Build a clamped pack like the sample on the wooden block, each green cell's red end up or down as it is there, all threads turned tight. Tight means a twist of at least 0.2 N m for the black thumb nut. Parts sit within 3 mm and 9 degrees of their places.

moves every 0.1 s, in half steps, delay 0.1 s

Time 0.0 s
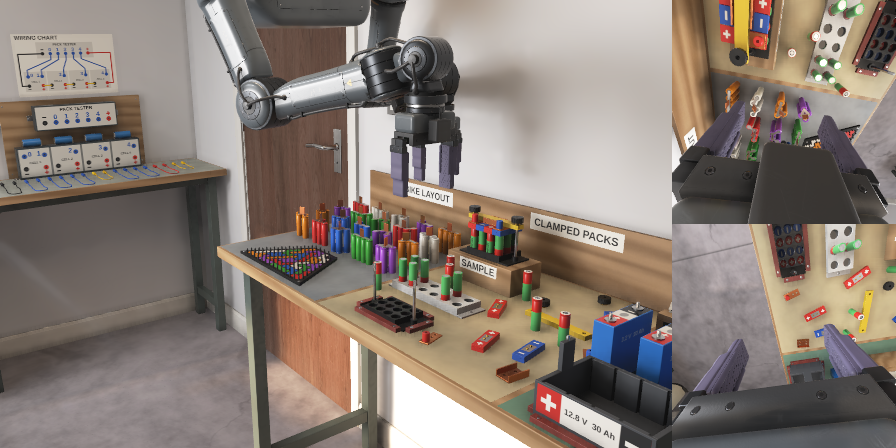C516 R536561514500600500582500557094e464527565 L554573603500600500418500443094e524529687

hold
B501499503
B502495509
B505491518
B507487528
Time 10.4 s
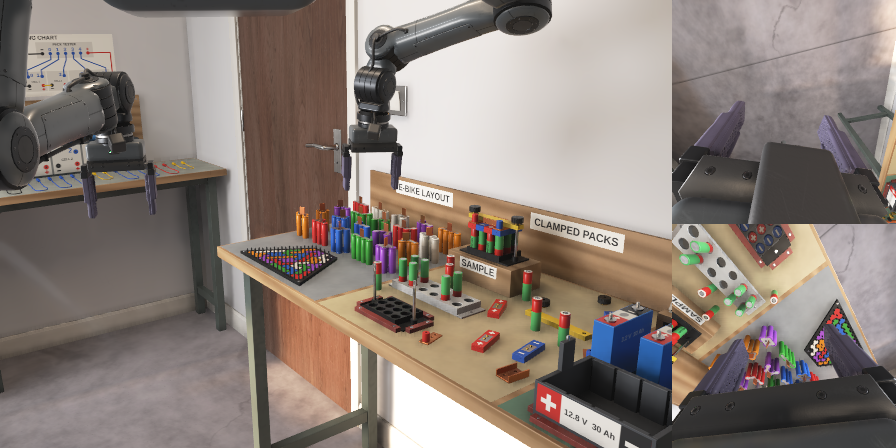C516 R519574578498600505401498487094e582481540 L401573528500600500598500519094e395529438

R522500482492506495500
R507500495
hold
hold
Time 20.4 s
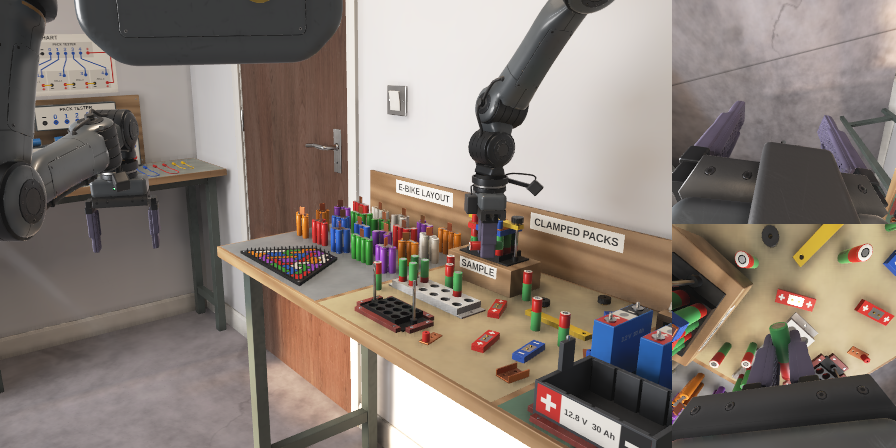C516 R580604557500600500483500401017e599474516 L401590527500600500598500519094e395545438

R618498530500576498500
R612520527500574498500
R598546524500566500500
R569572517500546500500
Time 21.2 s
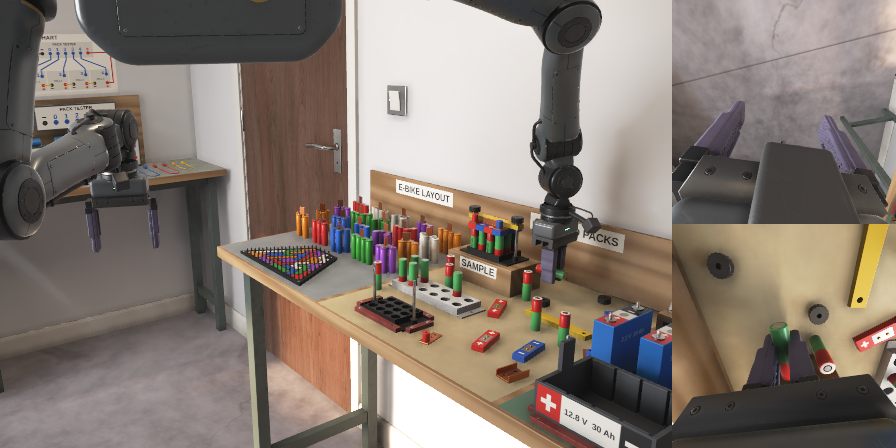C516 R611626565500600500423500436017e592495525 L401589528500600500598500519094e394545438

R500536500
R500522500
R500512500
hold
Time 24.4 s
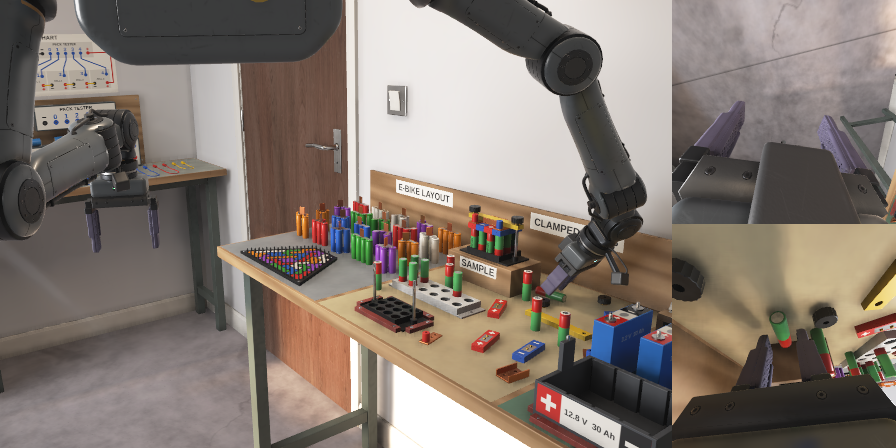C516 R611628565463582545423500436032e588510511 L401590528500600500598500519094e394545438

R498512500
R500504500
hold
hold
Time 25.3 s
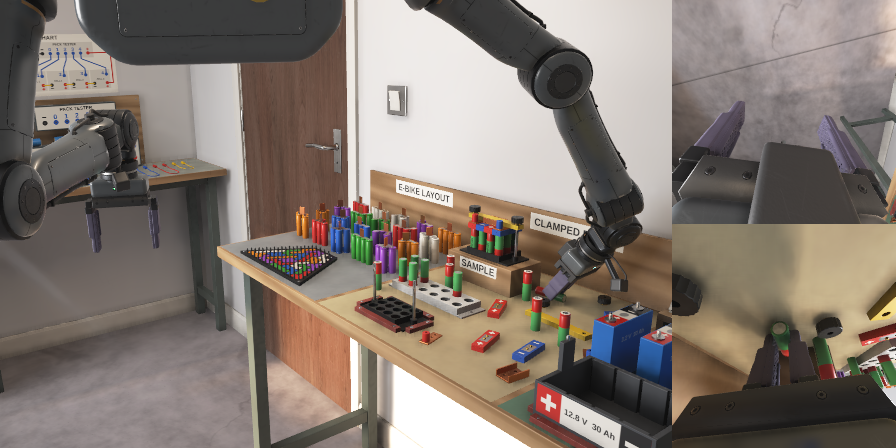C516 R611630565463582545423500436017e587512511 L401590528500600500598500519094e394545438

Re505494490
hold
hold
Re501502492
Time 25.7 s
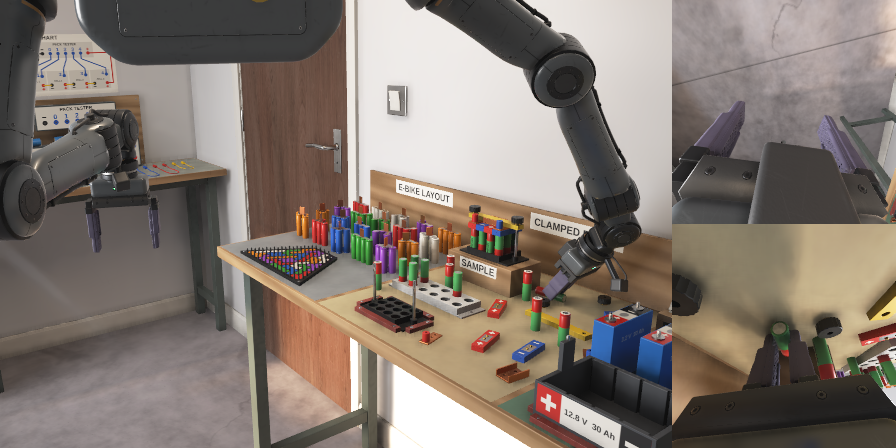C516 R611630565463582545423500436017e588512510 L401590528500600500598500519094e394545438

hold
R500498500e499506494
R502480500e514484483
R500458498
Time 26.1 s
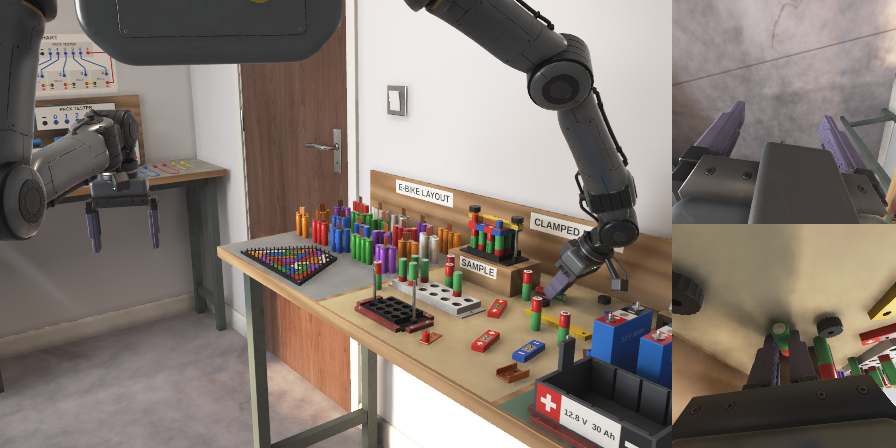C516 R611628565463581545423500436017e589511507 L400589528500600500598500519094e394545438

R501436492494494495500
R491424487491488491500
R482422480485478486500
R475424469480470482500
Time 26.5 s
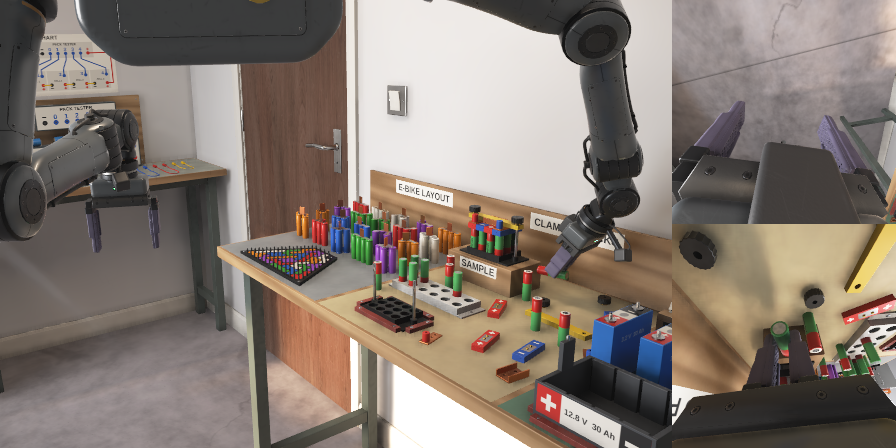C516 R610613562466587535429501429017e599488505 L401590527500600500598500519094e395545438

R470442461478466476500
R464468454477460470500e488400585 Le500500502
R467486451477458466500e482430565
R472492453479460464500e483454547
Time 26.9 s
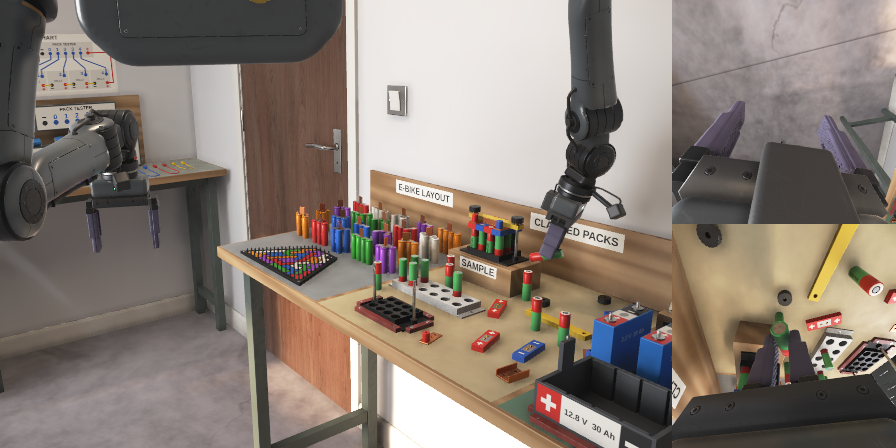C516 R603604553481597512453502412017e598464523 L401589528500600500598500519094e394545438

R474498453482458462500e490476525
R474500459486458460500e492488517
R474500461490460459500e497500506
R475498463492458457500e508520485
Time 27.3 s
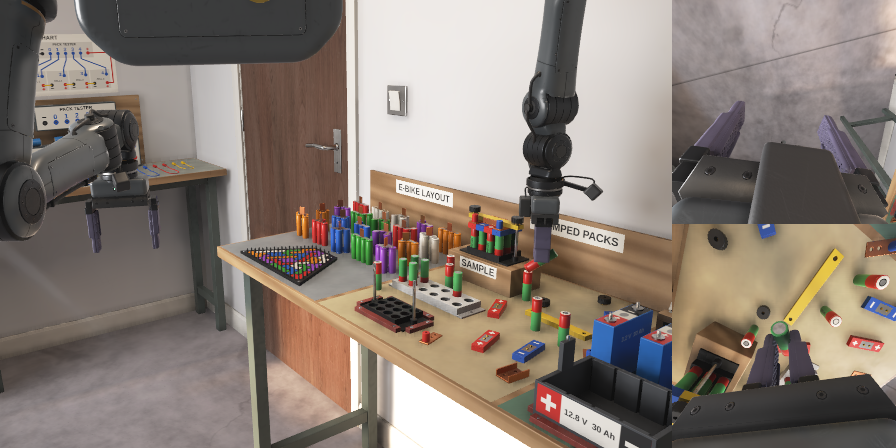C516 R597604543510599499483501401017e596461527 L401590528500600500598500519094e394545438

R475498463496458457500e518540462
R475498465500460458500
R473498469504460458500
R473498471508458459500
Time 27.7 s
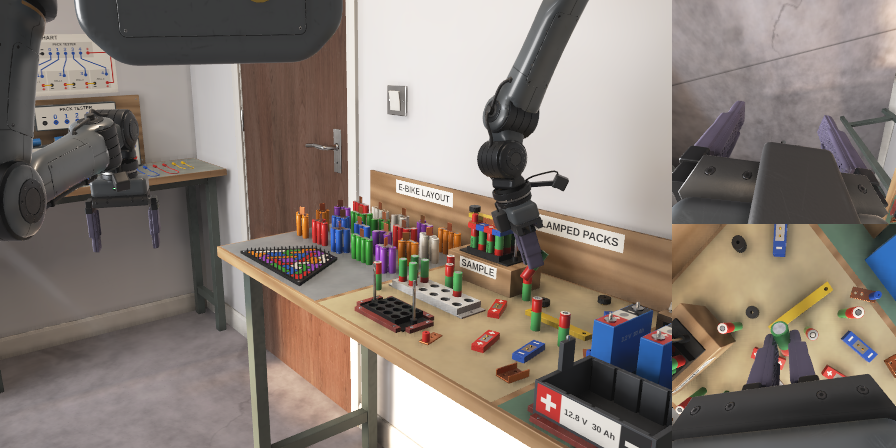C516 R591603535540591507516500401017e600472516 L401589528500600500598500519094e394545438

R478502478509466467500
R487504485506480478500
R493504493505486486500
R494506495505488488500
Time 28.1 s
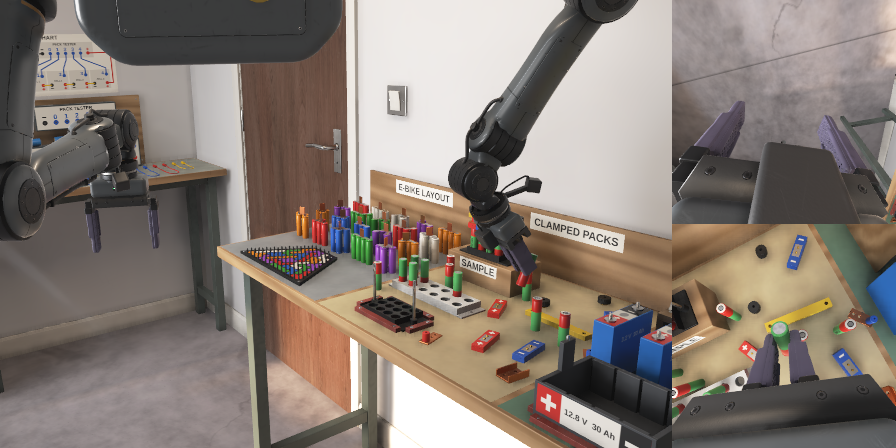C516 R587604532554582520535500406017e601481505 L401589528500600500598500519094e395545438

R493508493505488488500
R493506491505488488500
R493504493505488488500
R495506493505488490500
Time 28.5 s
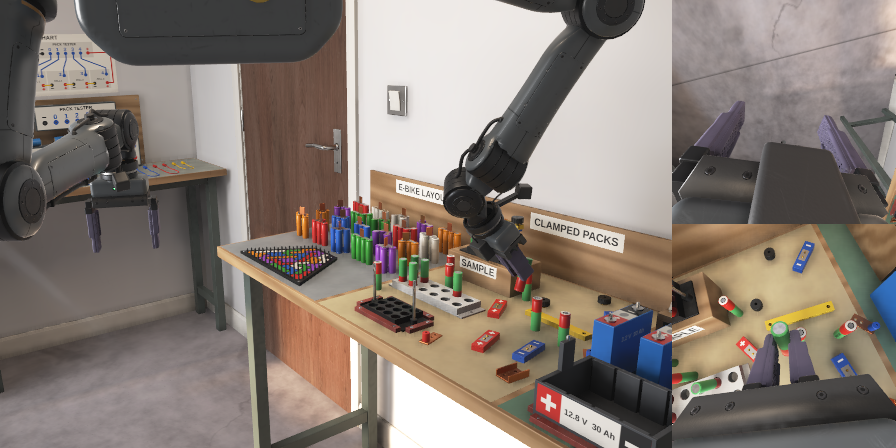C516 R585606530559576527542500409017e599490501 L401590528500600500598500519094e394545438

R497510494505490490500
R498512496507490491500
R494512497507490491500
R494514497505490490500
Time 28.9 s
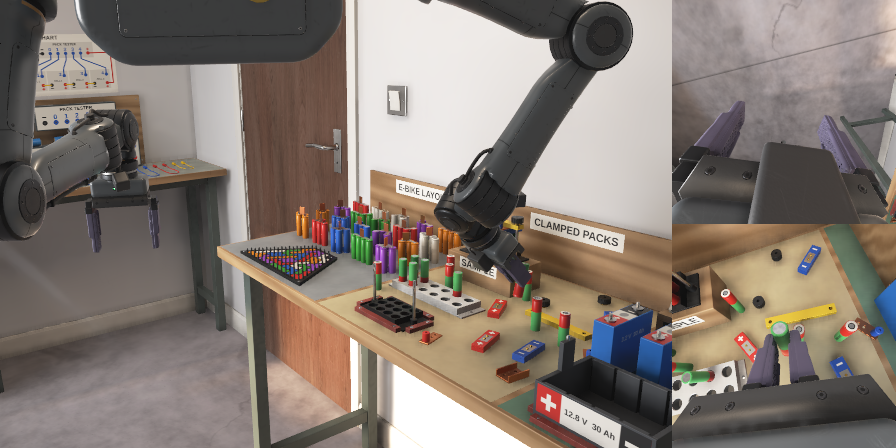C516 R584608528561571535549500413017e594503499 L401590528500600500598500519094e394545438

R490516499505490492500
R474520503506490497500e471552449
R476518502507490495500e466548398
R503514486507490487500e460538379
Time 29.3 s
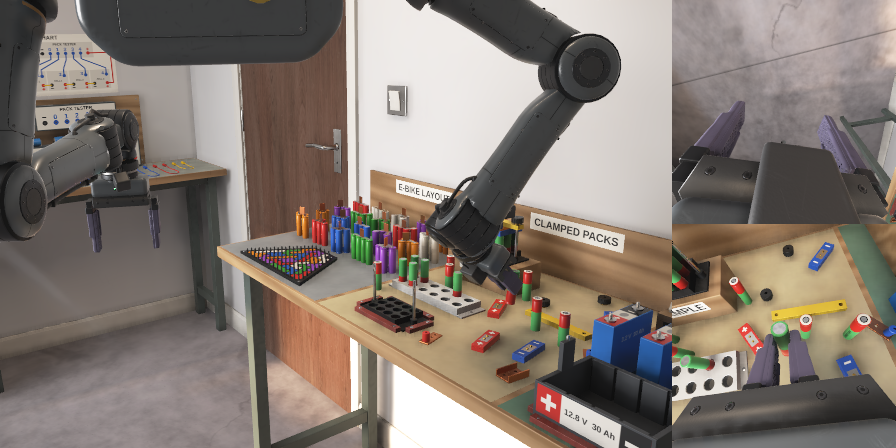C516 R579612529561567542556501417017e588514487 L401589528500600500598500519094e395545438

R510524481510486481500e448542398
R497536486510484483500e445546430
R491534493507490493500e460532460
R498524498e480514482
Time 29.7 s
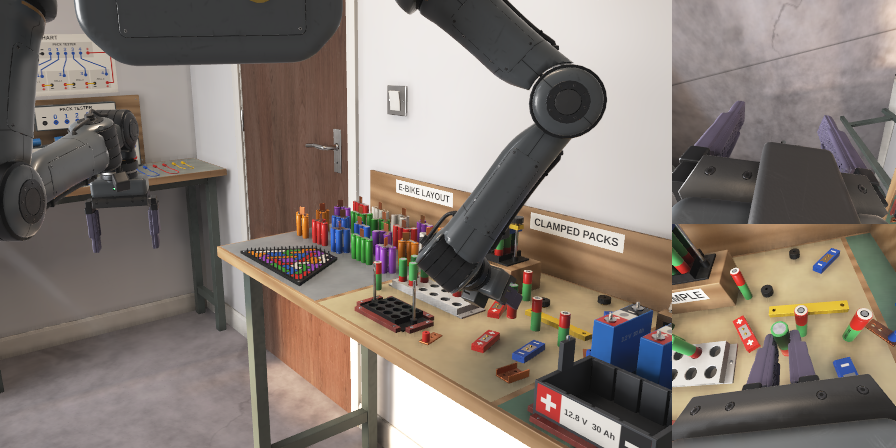C516 R579619525563557552563500423017e577522471 L400589527500600500598500519094e394545438

R504510500
hold
hold
R500500500
R500504502
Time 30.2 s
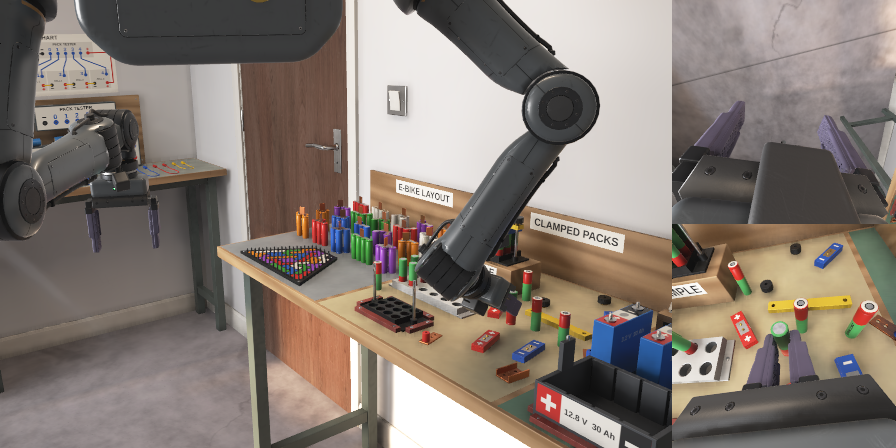C516 R579620525563558552564500423017e577523470 L401590528500600500598500519094e394545438

R500514502e491508493
R500520500e485510488
R500516498e487508487
R500508500500500500515e491504489
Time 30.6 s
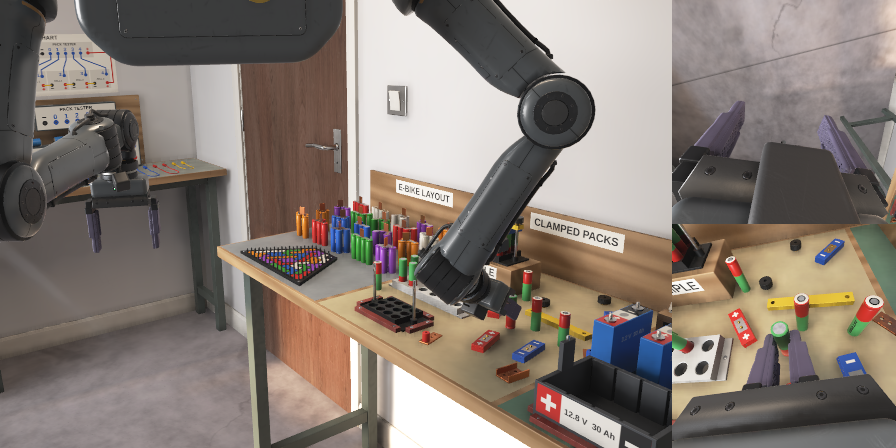C516 R580623525563557552563500423017e574525468 L401589527500600500598500519094e394545438

R502504500e496500496
Re500498498
hold
hold
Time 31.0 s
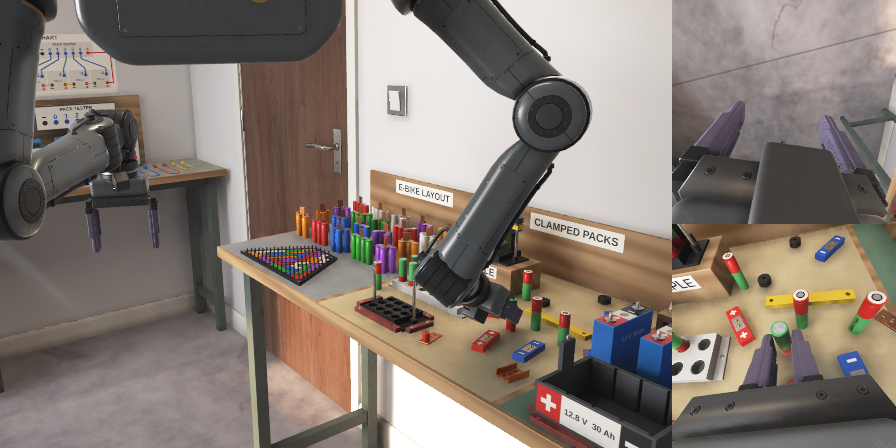C516 R580624526563558552563500423032e574525468 L401590528500600500598500519094e394545438

hold
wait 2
R500472500e506484482
R498444502498498502497e517466468
R497426510495492506500e544444484
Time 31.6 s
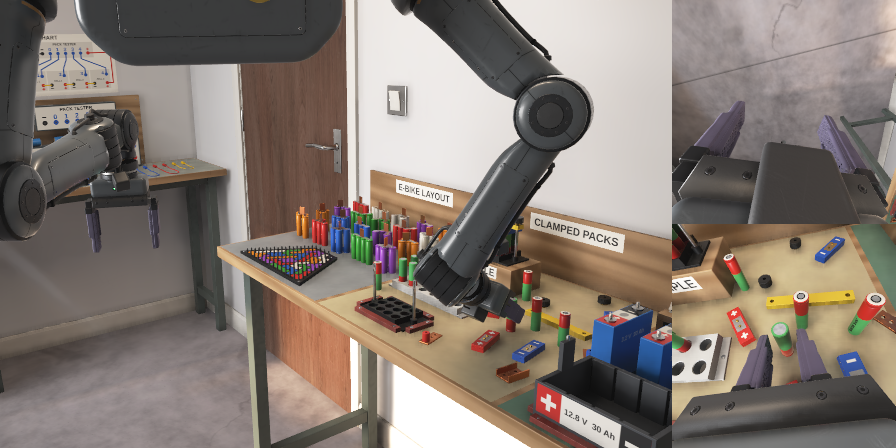C516 R579620526563558552564500423032e575521464 L400589528500600500598500519094e395545438

R494418522493484509500e567422513
R484438537485470515500e580406540
R475464548476458520500
R471476551474456522500
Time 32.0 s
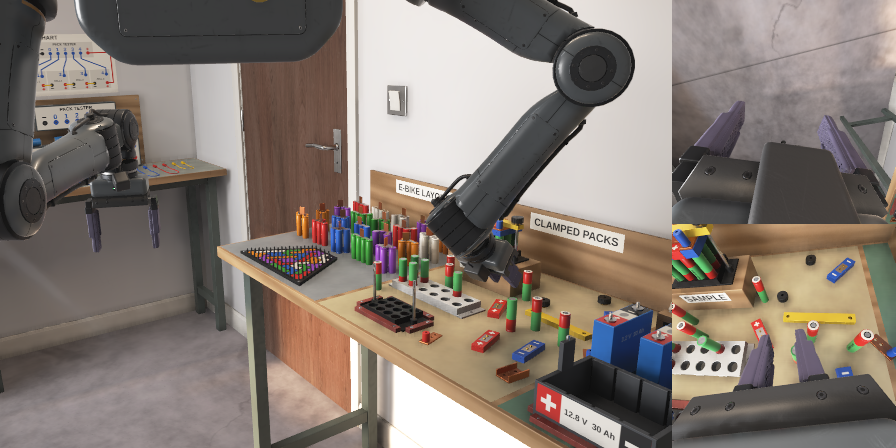C516 R577605531548568555576500435029e593501473 L401590527500600500598500519094e395545438

R469486551470454519500
R467498547466452517500
R467502547464450517500
R469504549459446512500e487410649
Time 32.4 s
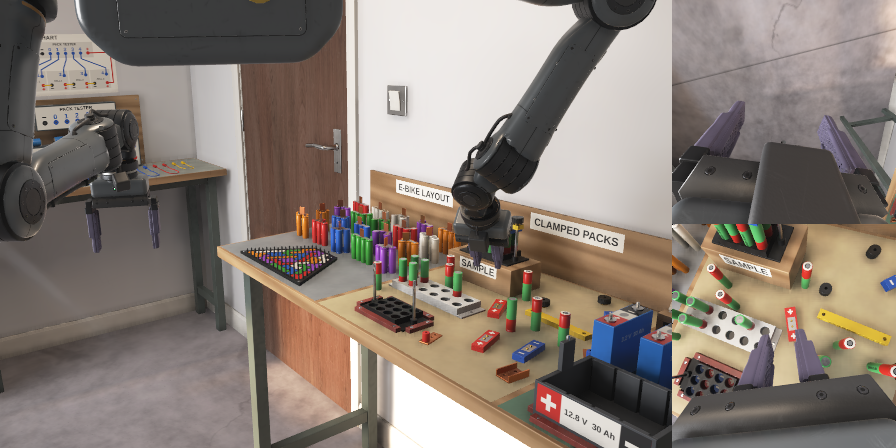C516 R569603542518585549594500467029e601476508 L401590528500600500598500519094e394545438

R473506552455444508500e483436593
R481506546458450502500
R489510535466460499500
R491512529472466497500e510588421
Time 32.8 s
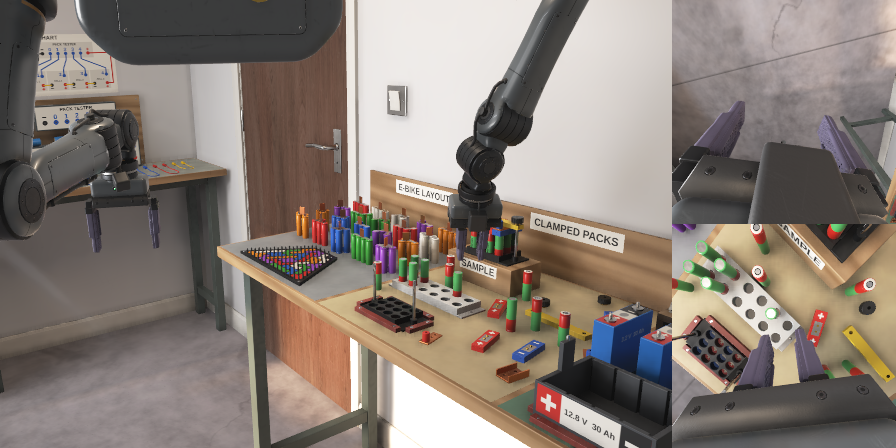C516 R563604553499597524600499506029e600472516 L401590528500600500598500519094e394545438

R491514527472468495500e496624421
R489526529474470495500e472640455
R488538525478472496500e460622494
R488528515486482497500
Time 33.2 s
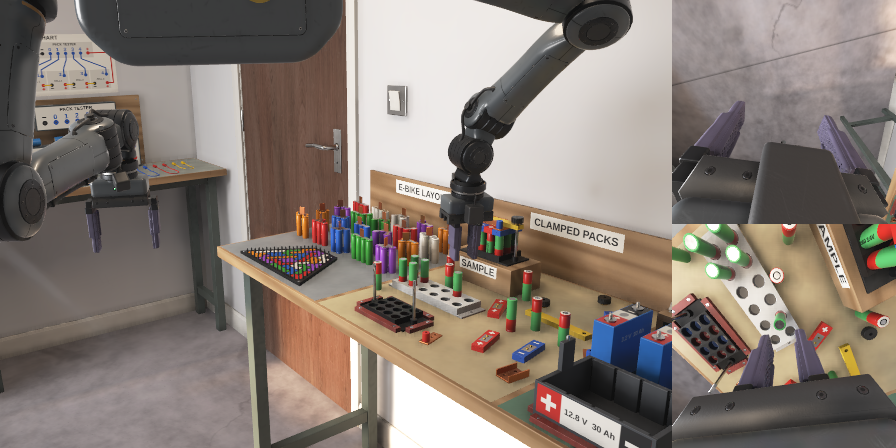C516 R562609559499600504596500529029e595499505 L401589528500600500598500519094e394545438

R495510506
hold
hold
R500512500
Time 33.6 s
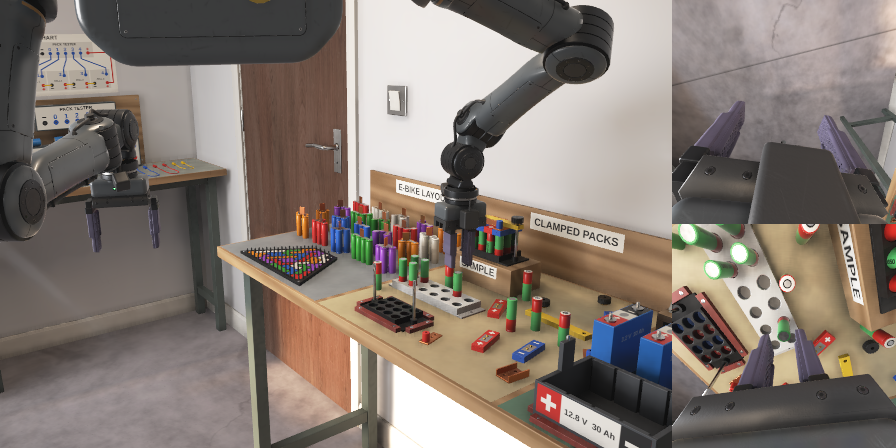C516 R560611560500600500594500534029e594502506 L401590528500600500598500519094e394545438

R500526498
R500534498
R500532500500500500480
R500520500
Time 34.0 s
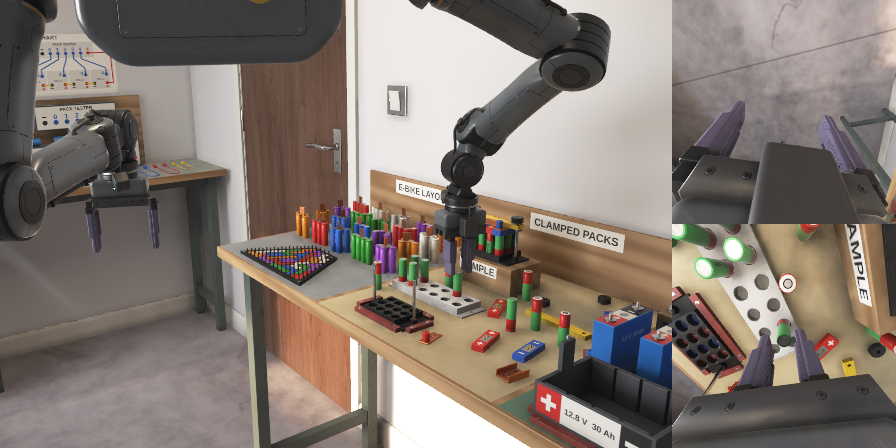C516 R561617560500600500594500534029e592507506 L401590527500600500598500519094e394545438

hold
hold
hold
R500500500
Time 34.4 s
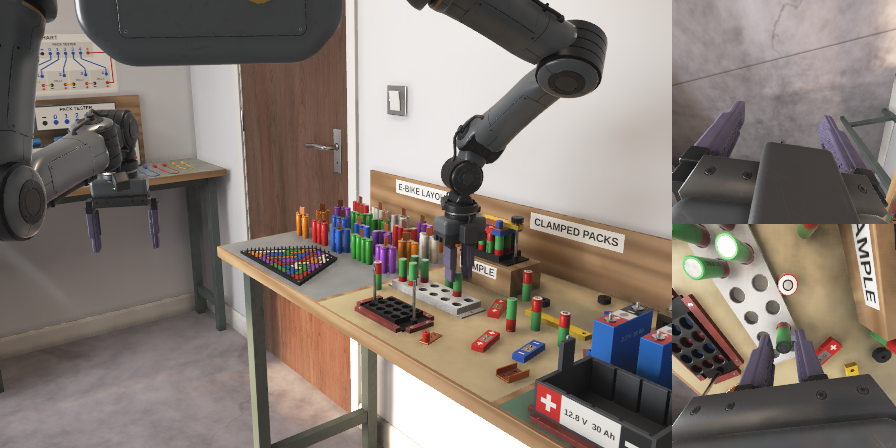C516 R561619560500600500594500534018e591508506 L401590528500600500598500519094e395545438

R500498500
R500480500
R496462498500498500500
R477458484500494500500
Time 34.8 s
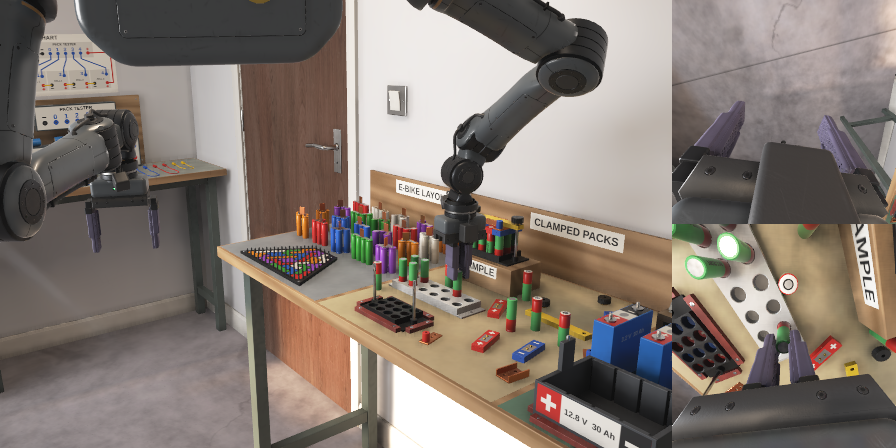C516 R560616560500600500594500535017e593504506 L401590527500600500598500519094e395545438

R451462463500488500500
R427468445498482500500
R416476437498478500500
R414486437500478500500e492524483
